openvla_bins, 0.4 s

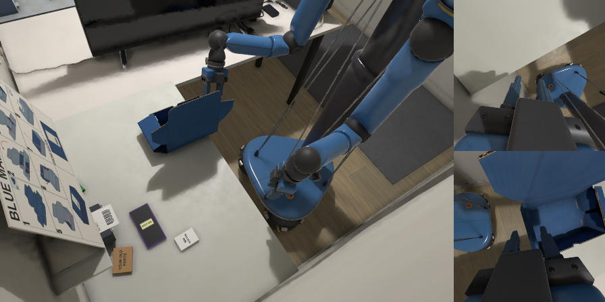R -59 -209 1249, -12 88 45, -84 15 -52, 44. L 151 131 1036, -31 47 82, 13 -84 53, 34. Base. Camera 1877, 11 -51 -85

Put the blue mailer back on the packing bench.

120 134 120 152 155 89 120 128 128 128 128 128 128 92 128 128 128
